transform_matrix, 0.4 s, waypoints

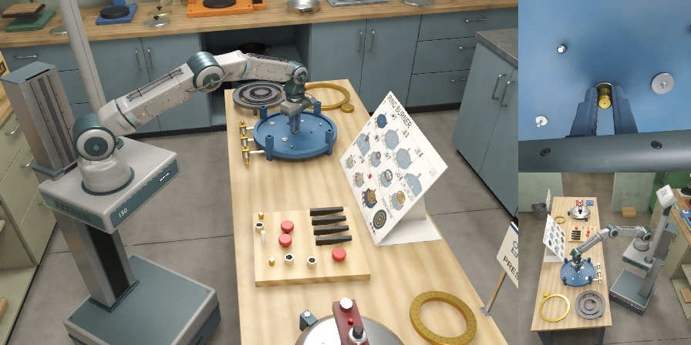R 440 584 60, -1 0 -100, -26 -97 0, 14. Base. Camera 1044 -694 922, -41 68 -60, 87 49 -5
matrix: 0.965 -0.262 -0.006 0.440 -0.262 -0.965 0.002 0.584 -0.006 -0.001 -1.000 0.060; gripper: 0.014
base: 0.000 0.000 0.000

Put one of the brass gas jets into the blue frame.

matrix: 0.777 -0.630 -0.003 0.440 -0.630 -0.777 0.002 0.584 -0.004 0.000 -1.000 0.059; gripper: 0.029
